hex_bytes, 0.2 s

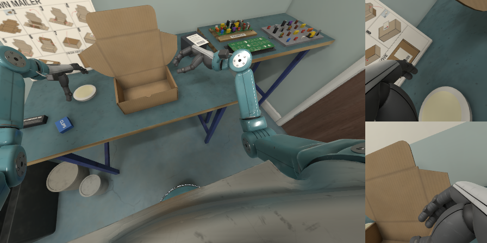R -17 301 426, -87 46 -19, -32 -21 93, 26, tips 15 27 124, 21 67 126, 4 68 126. L -462 394 411, 0 100 2, -2 2 -100, 96, tips 15 36 107, 21 -129 108, 4 -129 109. Base. Camera 1219, 0 86 50, 100 0 0

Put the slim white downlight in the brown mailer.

800800800800800800BAB8008008008008008008008008007FF8038D280080080000080080D7FE800800800800800800800800800
